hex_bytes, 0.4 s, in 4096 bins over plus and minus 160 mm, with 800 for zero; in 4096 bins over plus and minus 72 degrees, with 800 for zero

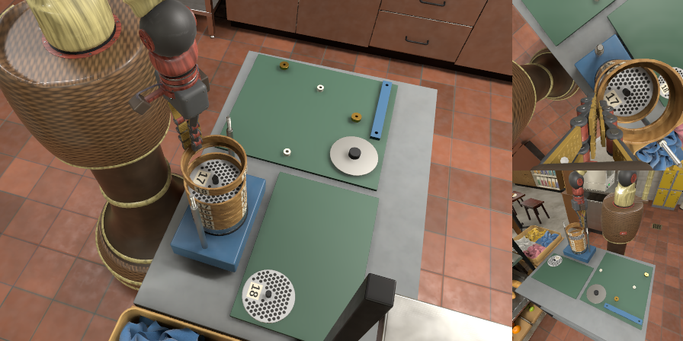R -128 681 510, 1 100 0, 63 -1 -78, 2. Base. Camera 959, 0 84 54, 100 0 0

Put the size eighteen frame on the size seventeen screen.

7EC7E789A804801800FF3800800800
